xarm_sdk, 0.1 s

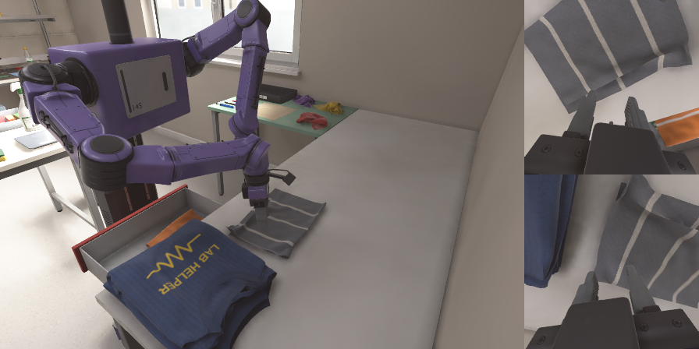R 530 -31 880, 14 0 -99, -43 90 -6, 44. L 429 113 894, 22 0 -98, -66 -73 -15, 44. Base. Camera 843 -617 1416, -41 76 -50, 88 48 0
right.set_servo_cartesian([530.1, -30.5, 880.0, -176.5, 7.0, -154.2])
right.set_gripper_position(395)
left.set_servo_cartesian([428.6, 112.6, 894.0, -171.4, -9.0, -43.5])
left.set_gripper_position(397)
base.move(0.0, 0.0, 0.0)

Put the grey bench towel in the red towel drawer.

right.set_servo_cartesian([551.9, -33.3, 874.4, -178.2, 5.5, -161.8])
left.set_servo_cartesian([433.2, 78.1, 886.8, -173.8, -7.0, -32.5])
